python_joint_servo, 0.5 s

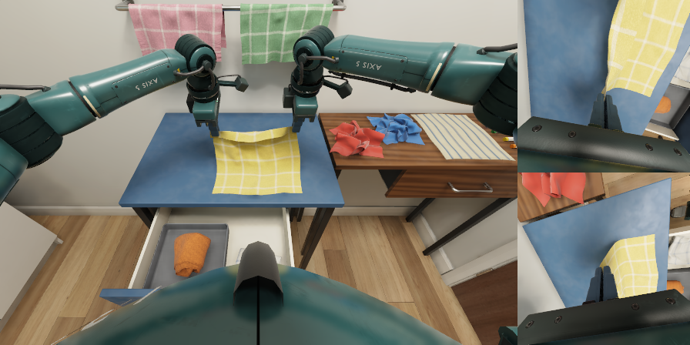R joints 96 22 -98 73 -92 78 142, 588 -102 317, 19 1 -98, -98 0 -19, 2. L joints 84 24 -81 74 -105 88 139, 589 119 303, 18 -1 -98, -98 0 -18, 2. Torso joints 364. Base. Head 0 48. Camera 108 0 665, 67 0 -74, 0 -100 0
right.servo_j([1.671, 0.377, -1.712, 1.280, -1.601, 1.370, 2.481])
right.gripper.move(0.002)
left.servo_j([1.463, 0.411, -1.413, 1.286, -1.835, 1.528, 2.433])
left.gripper.move(0.002)
torso.move(0.364)
base.move(0.000, 0.000, 0.000)
head.move(-0.002, 0.838)

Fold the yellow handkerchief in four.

right.servo_j([1.625, 0.297, -1.712, 1.094, -1.594, 1.349, 2.376])
right.gripper.move(0.005)
left.servo_j([1.446, 0.339, -1.421, 1.114, -1.843, 1.481, 2.340])
left.gripper.move(0.005)
head.move(-0.002, 0.837)
